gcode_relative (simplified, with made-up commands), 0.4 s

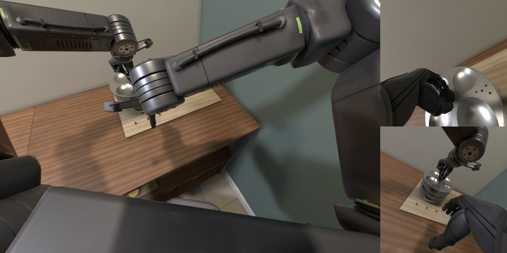R 360 154 183, -6 17 -98, 95 32 0, 64, tips 12 1 105, 18 77 105, 3 77 105, -11 78 102, -23 77 91. L 560 311 156, 0 0 -100, -60 -80 0, 24, tips 12 -20 104, 20 -57 105, 5 -57 105, -8 -34 54, -18 -33 48. Base. Camera 124 11 500, 55 7 -83, 13 -99 0

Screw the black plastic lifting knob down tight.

T1 G91 G1 X-0.4 Y-0.4 Z0.2 A0.0 B0.0 C0.0 S64.6
T2 G91 G1 X0.1 Y0.2 Z-5.0 A0.0 B-0.2 C-12.0 S9.4
T2 M100 (thumb) -0.2 -1.2 0.0
T2 M100 (index) 0.1 1.2 -0.1
T2 M100 (middle) 0.5 2.2 -0.1
T2 M100 (ring) 0.1 0.0 -1.4
T2 M100 (little) 0.4 -0.1 -2.7
